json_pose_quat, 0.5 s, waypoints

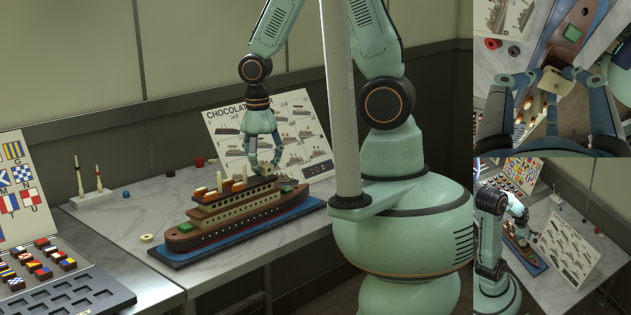R 263 148 976, 0 0 -100, -100 2 0, 38, tips 0 -26 146, 23 14 148, -24 13 148. Base. Camera -776 1048 1430, 75 -59 -30, -63 -77 -6
{"arm": {"position": [0.263, 0.148, 0.976], "rotation": [0.001, 0.701, -0.713, 0.001], "gripper": 0.038, "thumb": [0.000, -0.026, 0.146], "index": [0.023, 0.014, 0.148], "middle": [-0.024, 0.013, 0.148]}, "base": [0.000, 0.000, 0.000]}

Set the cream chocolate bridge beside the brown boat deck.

{"arm": {"position": [0.263, 0.148, 0.966], "rotation": [0.000, 0.701, -0.713, 0.001], "gripper": 0.023, "thumb": [0.000, -0.023, 0.145], "index": [0.014, 0.011, 0.145], "middle": [-0.014, 0.011, 0.145]}}
